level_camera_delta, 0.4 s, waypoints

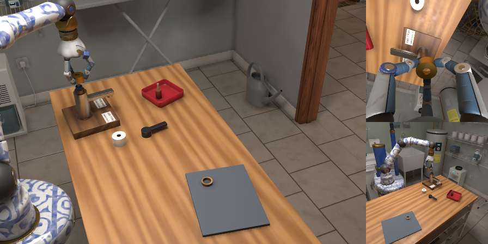R -396 781 1312, 0 100 -2, -97 -1 -24, 36, tips 0 -27 146, 22 12 146, -22 13 145. Base. Camera 1847, -2 60 80, 100 3 0

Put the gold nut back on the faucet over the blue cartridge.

R488504540501463501485t500514495i482490491m517490492
